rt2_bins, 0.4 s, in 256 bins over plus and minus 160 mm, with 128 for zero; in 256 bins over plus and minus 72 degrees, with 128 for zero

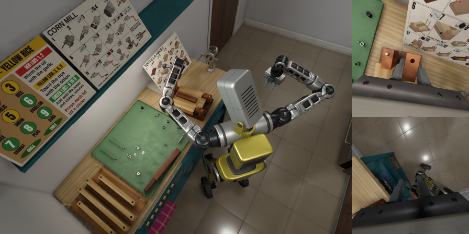R 311 -331 217, 0 1 -100, -89 -46 -1, 34. L 612 249 178, 23 25 -94, 72 -69 -1, 30. Base. Camera -322 381 1279, 50 -6 -87, -27 -96 -9

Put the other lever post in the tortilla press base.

0 128 128 128 128 128 128 177 128 128 93 128 129 128 210 128 128 128
